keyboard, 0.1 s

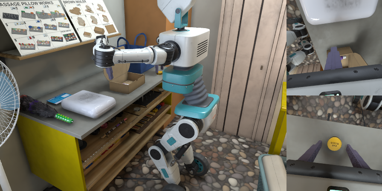R 133 586 1823, 0 100 0, -51 0 -86, 90. L -216 465 1310, 8 95 31, -88 -8 47, 0. Base. Camera 624, -1 42 91, 100 2 0

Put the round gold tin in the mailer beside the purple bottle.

R> f7
